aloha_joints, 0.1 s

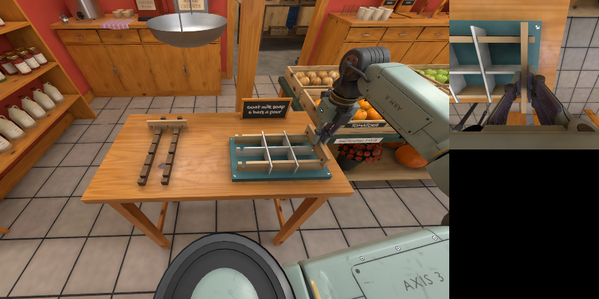R joints 86 105 -81 94 -75 98 8, 640 -319 97, 1 -1 -100, 3 -100 1, 9. Torso joints 618. Base. Head 0 48. Camera 234 1 496, 67 0 -74, 0 -100 0
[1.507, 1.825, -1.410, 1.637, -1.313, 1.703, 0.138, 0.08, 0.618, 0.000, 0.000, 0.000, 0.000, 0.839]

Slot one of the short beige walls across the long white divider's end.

[1.504, 1.811, -1.423, 1.639, -1.319, 1.694, 0.138, 0.00, 0.618, 0.000, 0.000, 0.000, 0.001, 0.838]
